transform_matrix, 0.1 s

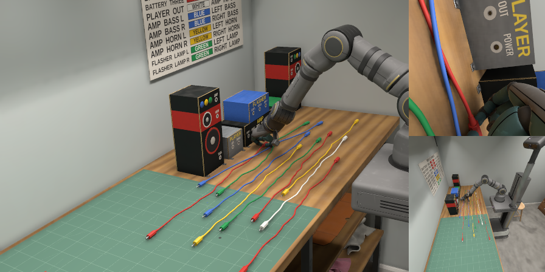R 599 -169 2, 4 -51 -86, 100 3 4, 2, tips 14 28 90, 15 48 91, 5 37 56. Base. Camera -165 1252 664, 55 -76 -35, -83 -56 -7
matrix: -0.003 0.999 0.044 0.599 0.858 0.025 -0.513 -0.169 -0.514 0.036 -0.857 0.002; gripper: 0.002; thumb: 0.014 0.028 0.090; index: 0.015 0.048 0.091; middle: 0.005 0.037 0.056
base: 0.000 0.000 0.000

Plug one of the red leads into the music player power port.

matrix: -0.003 0.999 0.044 0.594 0.857 0.025 -0.514 -0.166 -0.515 0.036 -0.857 0.025; gripper: 0.000; thumb: 0.015 0.032 0.089; index: 0.016 0.044 0.089; middle: 0.005 0.037 0.054
